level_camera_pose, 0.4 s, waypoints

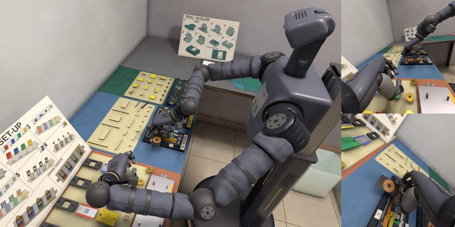R 24 761 732, -4 100 -1, -97 -4 23, 20, tips 17 22 106, 17 70 108, 6 43 68, -10 41 61, -22 40 55. L -59 722 523, 46 78 43, 21 38 -90, 4, tips 18 -34 107, 18 -61 108, 6 -43 73, -10 -40 66, -21 -39 59. Base. Camera 790, 7 65 76, 99 -10 0
R506690433496600499403496523020t500500500i500500500m500500500r500500500l500500500 L485680381546578543521538410004t500500500i500500500m500500500r500500500l500500500 B500500500

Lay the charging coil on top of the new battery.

R518692445497600499404497526017t501501500i501497499l500500501 L485680381546578543520538410004m500499499
